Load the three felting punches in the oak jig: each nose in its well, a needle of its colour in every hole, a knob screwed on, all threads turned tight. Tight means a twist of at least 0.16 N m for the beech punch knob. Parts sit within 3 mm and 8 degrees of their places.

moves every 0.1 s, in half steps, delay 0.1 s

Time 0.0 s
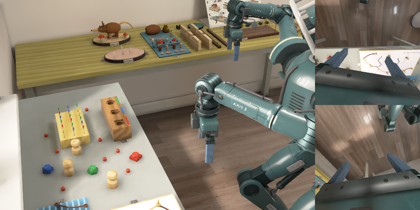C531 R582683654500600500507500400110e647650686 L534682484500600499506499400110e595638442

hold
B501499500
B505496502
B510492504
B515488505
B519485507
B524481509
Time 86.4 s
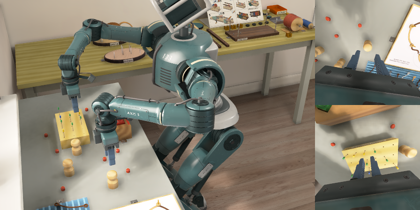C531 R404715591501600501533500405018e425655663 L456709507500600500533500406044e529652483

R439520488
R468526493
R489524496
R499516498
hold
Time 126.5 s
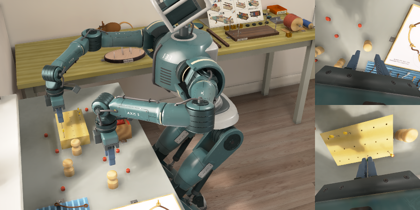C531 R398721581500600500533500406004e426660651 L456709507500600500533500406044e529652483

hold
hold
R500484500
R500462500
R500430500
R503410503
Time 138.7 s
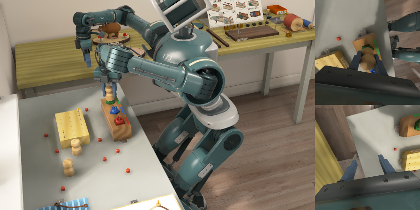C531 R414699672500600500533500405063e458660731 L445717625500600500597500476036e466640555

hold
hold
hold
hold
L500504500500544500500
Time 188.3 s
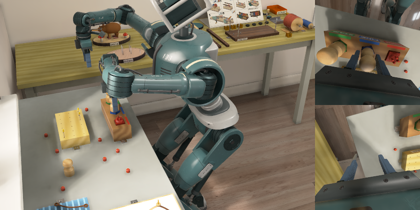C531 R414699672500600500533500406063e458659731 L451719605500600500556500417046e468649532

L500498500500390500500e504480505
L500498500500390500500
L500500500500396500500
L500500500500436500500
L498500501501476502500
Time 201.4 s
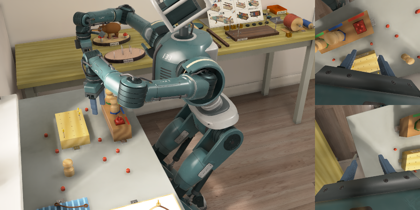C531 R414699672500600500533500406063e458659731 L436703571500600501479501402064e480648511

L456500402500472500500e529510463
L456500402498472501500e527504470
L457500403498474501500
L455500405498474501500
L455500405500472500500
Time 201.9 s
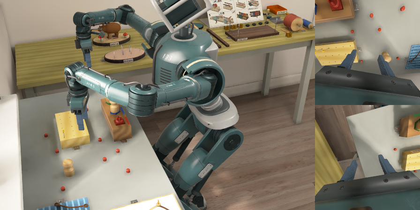C531 R414699672500600500533500406063e458659731 L424703545500600500504500400064e487650503

L455500405500472500500
L458506408500474500500
L464518421498478501500
L474536444498484501500
L485552469498490501500e494518499
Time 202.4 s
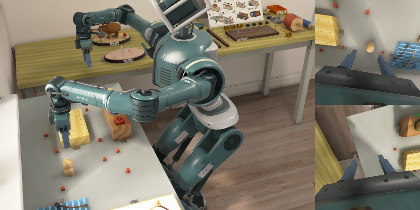C531 R414699672500600500533500406063e458659731 L415707526500600501523501403064e487654502

L495556488
L499546498
L500532500500500500500
hold
hold
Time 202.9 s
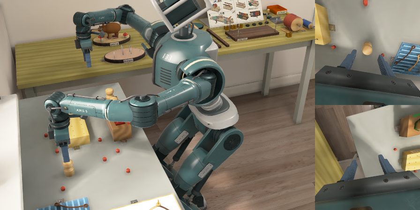C531 R414699672500600500533500406063e458659731 L415717524500600500525500403064e487658502

hold
hold
L498512501500500500492
L498528501
L500546500
L502556499
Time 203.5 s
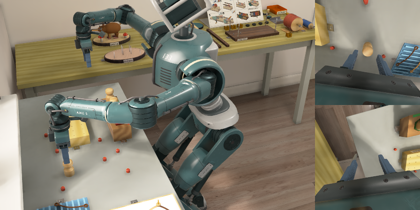C531 R414699672500600500533500406063e458659731 L414722524500600500525500403056e487661502

L501560502
L500556500e497518503
L500544500
L500526500
L500514500
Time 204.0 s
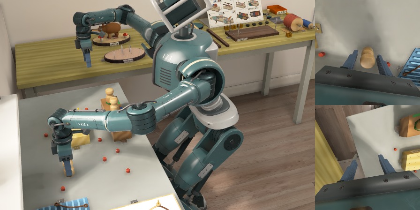C531 R414699672500600500533500406063e458659731 L415735525500600500525500403056e486666502

hold
hold
hold
L500498500500500500460
L500500500500500500460
L500500500500500500460
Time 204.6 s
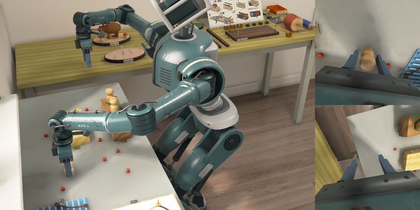C531 R414699672500600500533500406063e458659731 L414736525500600500525500403038e486666502

L500500500500500500460
L500500500500500500490
L500500500500500500490
L500500500500500500490
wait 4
L500482500
L500460500
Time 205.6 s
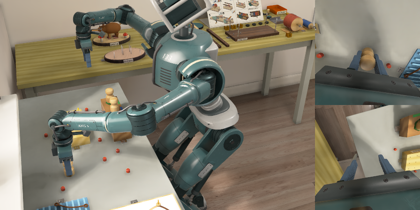C531 R414699672500600500533500406063e458659731 L414733525500600500525500403036e486666502

L500430500
L501408502
L507396512500494500500
L519406526500486500500e512450498
L532440546500476500500
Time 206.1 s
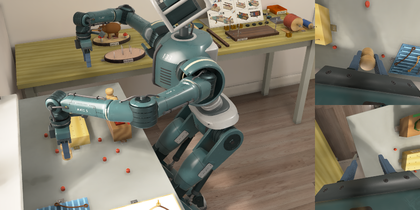C531 R414699672500600500533500406063e458659731 L416712527499600500529500404036e488656501

L546474563500466497500
L553498570500462497500
L553500573502462499500
L553502573500462500500
L551502572500460500500e501482504
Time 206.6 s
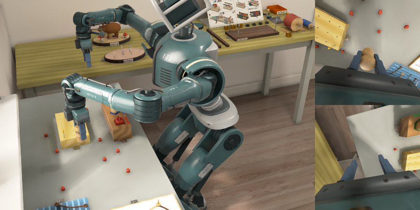C531 R414699672500600500533500406063e458659731 L431709547500600499561500421036e490652500

L551502572502460499500
L551500572502460499500
L551500572502462499500
L551500572500462500500
L551500572500460500500
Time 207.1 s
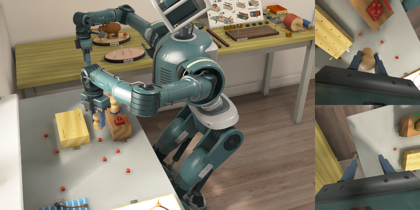C531 R414699672500600500533500406063e458659731 L443709564500600500583500444036e488648503

L551500572500460500500
L553500573502460499500
L549500569502462499500e475478536
L540500555502470499500
L529500538500478500500
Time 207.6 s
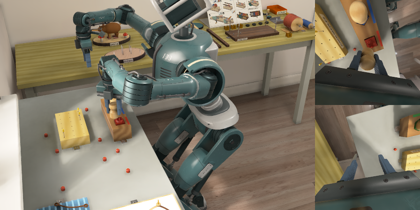C531 R414699672500600500533500406063e458659731 L456709582500600500597500474036e482643511

L515502521500488500500
hold
L500500500
hold
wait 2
L499512498
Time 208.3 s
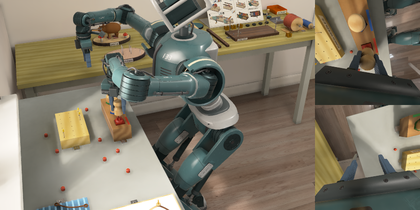C531 R414699672500600500533500406063e458659731 L458709585500600500598500480036e481643513

L499526498
L500532500
L500528500
L500522500
L500516500
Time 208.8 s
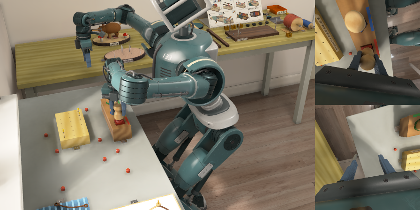C531 R414699672500600500533500406063e458659731 L457716584500600500598500480036e479646513

L500508500
hold
hold
hold
hold
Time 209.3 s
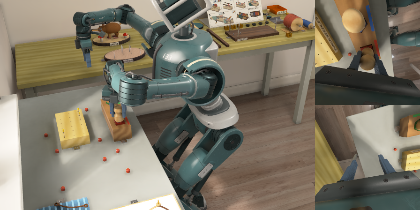C531 R414699672500600500533500406063e458659731 L457717584500600500598500480036e479646513

L500506500500544500500
L500506500500588500500e499510498
L500506500500608500500
L500506500500610500500
L500506500500608500500
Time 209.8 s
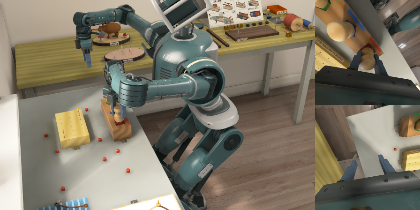C531 R414699672500600500533500406063e458659731 L457717584499600500570500428036e479649513

L500506500500610500500e497512500
L500506500500610500500
L500506500500610500500
L500506500500610500500
L500506500500610500500e497514500
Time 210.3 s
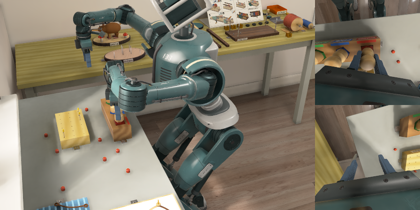C531 R414699672500600500533500406063e458659731 L458717585500600500479500402036e479653512

L499506498500608500500
L499506498500610500500
L499506498500610500500e498508501
L499506498500610500500
L499506498500608500500
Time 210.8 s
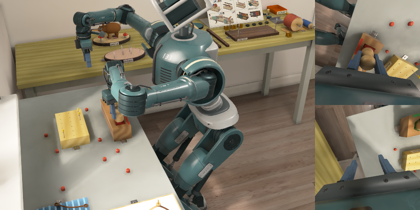C531 R414699672500600500533500406063e458659731 L458717585500600500407500464036e478655512

L499506498500610500500
L500506500500608500500
L500506500500610500500e499510498
L499506498500610500500
L499506498500610500500
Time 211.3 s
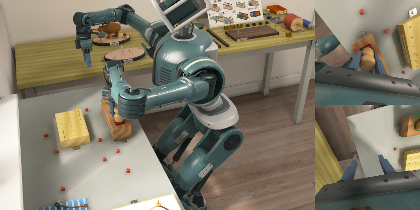C531 R414699672500600500533500406063e458659731 L457717585500600500418500557036e478658512

L499506498500610500500e500508497
L499506498500610500500
L500506500500610500500
L499506498500612500500e500508497
L499506498500610500500
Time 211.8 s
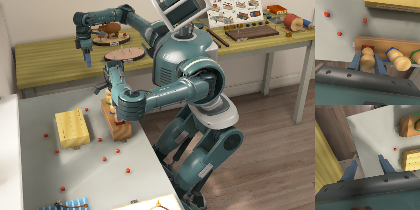C531 R414699672500600500533500406063e458659731 L457717585500600500503500600036e478659512

L499506498500610500500
L499508498500610500500
L499508498502602499511e502506496
L499508498500564500500
L499506498500526500500
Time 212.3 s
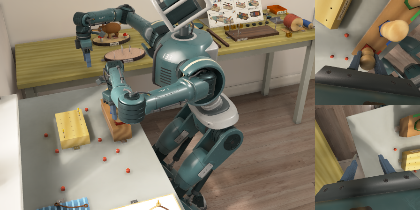C531 R414699672500600500533500406063e458659731 L457718584500600500582500557041e478661511

hold
hold
hold
L500500500500456500500
L500500500500410500500
